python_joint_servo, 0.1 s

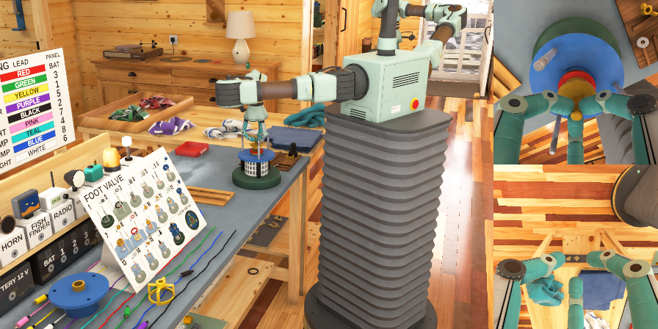R joints -8 116 15 98 -100 112 67, 372 -500 1170, 0 0 -100, 0 100 0, 30, tips 0 -23 146, 20 12 147, -20 12 147. L joints 87 62 -93 125 -127 104 -31, 392 290 950, -1 0 -100, 47 -88 0, 7, tips 0 13 132, 10 -5 132, -9 -6 132. Torso joints 396. Base. Camera -1099 1511 1601, 73 -58 -36, -62 -78 -1
right.servo_j([-0.139, 2.032, 0.267, 1.709, -1.745, 1.963, 1.172])
right.gripper.move(0.030)
right.move_thumb(0.000, -0.023, 0.146)
right.move_index(0.020, 0.012, 0.147)
right.move_middle(-0.020, 0.012, 0.147)
left.servo_j([1.515, 1.078, -1.620, 2.183, -2.220, 1.824, -0.542])
left.gripper.move(0.007)
left.move_thumb(0.000, 0.013, 0.132)
left.move_index(0.010, -0.005, 0.132)
left.move_middle(-0.009, -0.006, 0.132)
torso.move(0.396)
base.move(0.000, 0.000, 0.000)

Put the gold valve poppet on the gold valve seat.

right.move_index(0.019, 0.011, 0.147)
right.move_middle(-0.019, 0.011, 0.147)
left.servo_j([1.510, 1.076, -1.620, 2.171, -2.210, 1.821, -0.552])
left.gripper.move(0.000)
left.move_thumb(0.000, 0.007, 0.128)
left.move_index(0.001, 0.000, 0.127)
left.move_middle(-0.002, -0.002, 0.127)
